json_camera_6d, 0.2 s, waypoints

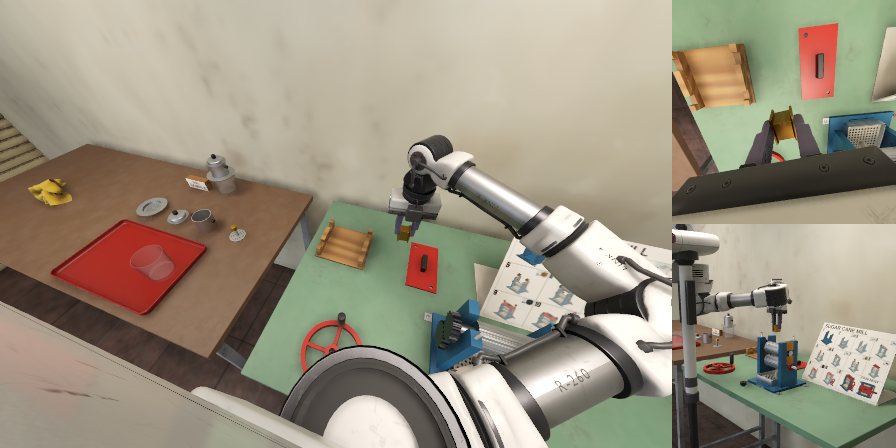R 186 16 605, 1 68 74, 98 15 -15, 29. Base. Camera 671, 0 -68 -73
{"arm": {"position": [0.186, 0.016, 0.605], "rotation": [0.209, -0.720, 0.662, 0.978, 0.150, -0.146], "gripper": 0.029}, "base": [0.000, 0.000, 0.000]}

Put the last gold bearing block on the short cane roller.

{"arm": {"position": [0.209, 0.043, 0.544], "rotation": [0.244, -0.711, 0.660, 0.970, 0.178, -0.166], "gripper": 0.000}, "base": [0.000, 0.000, 0.000]}
